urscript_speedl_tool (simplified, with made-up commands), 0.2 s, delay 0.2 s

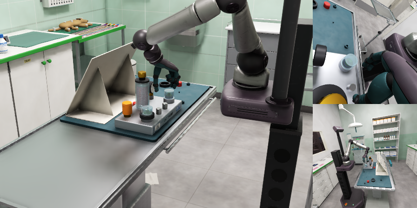R 38 490 1406, 0 100 -1, 82 0 57, 67, tips 15 6 124, 24 88 126, 7 88 125, -10 40 66, -22 39 60. Base. Camera 635, 0 37 93, 100 0 0

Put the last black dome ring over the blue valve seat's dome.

speedl(in_tool([0.135, 0.197, 0.028, 0.04, -0.02, -0.68]), a=5)
rq_move(78)
set_thumb([0.000, 0.000, 0.000])
set_index([0.000, 0.000, 0.000])
set_middle([0.000, 0.000, 0.000])
set_ring([0.000, 0.000, 0.000])
set_little([0.000, 0.000, 0.000])
set_base([0.000, 0.000, 0.00])
